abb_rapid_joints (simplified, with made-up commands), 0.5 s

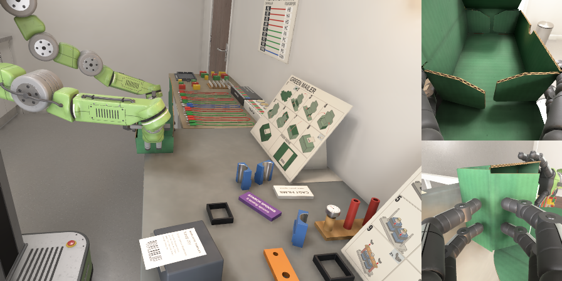R joints 12 0 64 25 93 -122 -56, 542 -98 921, 0 78 -62, 0 62 78, 24, tips 18 -20 146, 18 20 146, -18 20 146, -18 -20 146. L joints 17 19 36 14 108 -121 16, 548 98 881, 0 -95 -32, -100 0 0, 126, tips 19 81 143, 18 -80 143, -18 -81 143, -18 80 143. Torso joints 743. Base. Camera 539 -1066 1353, 20 89 -41, 98 -18 7
T_ROB_R: MoveAbsJ [11.9,-0.2,64.5,24.5,93.0,-122.3,-56.5], v10, fine, tool0;
T_ROB_R: g_MoveTo 23.7;
T_ROB_R: Set_thumb [18.4,-20.0,146.2];
T_ROB_R: Set_index [18.4,19.7,146.4];
T_ROB_R: Set_middle [-18.4,19.6,146.2];
T_ROB_R: Set_ring [-18.4,-19.9,146.4];
T_ROB_L: MoveAbsJ [16.6,19.1,36.3,13.8,108.3,-121.4,16.2], v10, fine, tool0;
T_ROB_L: g_MoveTo 126.1;
T_ROB_L: Set_thumb [18.6,80.9,143.1];
T_ROB_L: Set_index [18.4,-80.3,142.7];
T_ROB_L: Set_middle [-18.4,-80.9,143.1];
T_ROB_L: Set_ring [-18.4,80.5,143.0];
Set_torso [743.0];
Set_base [0.0,0.0,0.0];

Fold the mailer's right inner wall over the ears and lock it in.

T_ROB_R: MoveAbsJ [14.2,3.6,58.1,20.6,101.6,-121.8,-61.9], v60, fine, tool0;
T_ROB_R: g_MoveTo 25.7;
T_ROB_R: Set_thumb [18.4,-20.3,146.3];
T_ROB_R: Set_index [18.4,21.7,147.4];
T_ROB_R: Set_middle [-18.4,20.9,147.2];
T_ROB_R: Set_ring [-18.4,-20.2,146.0];
T_ROB_L: MoveAbsJ [16.5,19.0,36.4,13.9,108.2,-121.4,16.3], v10, fine, tool0;
T_ROB_L: Set_thumb [18.6,80.0,143.2];
T_ROB_L: Set_index [18.4,-78.6,144.2];
T_ROB_L: Set_middle [-18.4,-80.8,143.1];
T_ROB_L: Set_ring [-18.4,81.1,143.2];
Set_base [0.1,0.1,0.0];
